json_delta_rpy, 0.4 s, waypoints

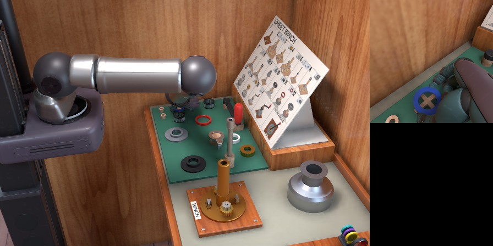R 426 370 32, -29 50 -82, 87 50 0, 29, tips 15 15 124, 15 76 125, 6 44 65, -10 41 57, -21 41 52. Base. Camera 206 -1041 954, 14 81 -57, 98 -19 -3

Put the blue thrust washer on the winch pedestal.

{"arm": {"position": {"x": -17.7, "y": -86.4, "z": 47.9}, "rotation": {"roll": 0.1, "pitch": 0.0, "yaw": 0.0}, "grip": 0.15, "thumb": {"thumb_x": 1.2, "thumb_y": 12.8, "thumb_z": -1.2}, "index": {"index_x": 1.1, "index_y": -11.3, "index_z": -1.2}, "middle": {"middle_x": 0.0, "middle_y": 1.0, "middle_z": -2.0}, "ring": {"ring_x": -1.0, "ring_y": 1.0, "ring_z": -1.0}, "little": {"little_x": 0.3, "little_y": 0.2, "little_z": -0.2}}, "base": {"forward": -0.2, "left": -0.1, "turn_left": 0.0}}
